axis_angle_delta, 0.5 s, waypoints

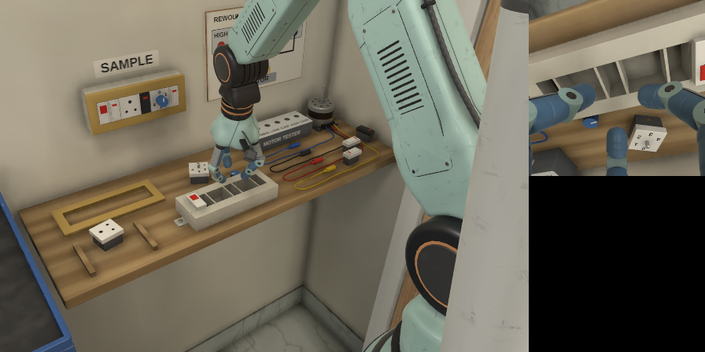R 474 -159 937, 15 -8 -99, 87 48 9, 38, tips 0 -27 147, 23 14 146, -23 13 147. Base. Camera -56 456 1470, 49 -67 -56, -79 -61 5

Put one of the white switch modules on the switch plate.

position: -6.2 -18.4 0.4; rotation: -0.27 -0.02 0.96 26.9; gripper: 3.8; thumb: 0.0 0.0 0.0; index: 0.0 0.0 0.0; middle: 0.0 0.0 0.0
base: 0.0 0.0 0.0
